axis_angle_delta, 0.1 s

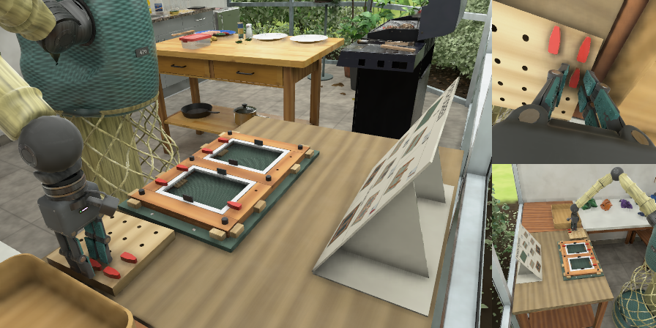R 646 -656 42, -1 0 -100, 2 -100 0, 28. Base. Camera 1162 -937 493, -46 75 -48, 87 49 -5

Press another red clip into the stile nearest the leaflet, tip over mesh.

position: 0.0 0.0 0.1; rotation: -0.19 -0.98 0.02 0.1
base: 0.0 0.0 0.0
